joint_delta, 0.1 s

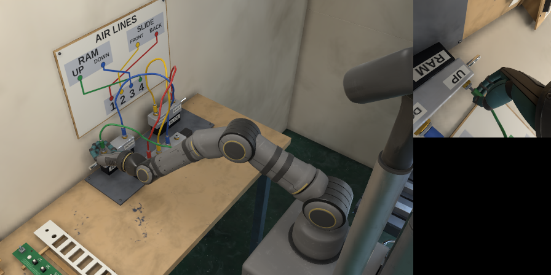R joints -13 56 8 77 16 -41 -110, 736 149 982, 87 -50 -4, 50 87 -7, 8, tips 12 28 104, 17 49 105, 4 49 104. Torso joints 557. Base. Camera -116 695 1900, 46 -57 -68, -78 -62 0

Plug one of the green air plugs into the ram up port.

R509523510496474459541492t503528487i500481491m500491496 B500500500
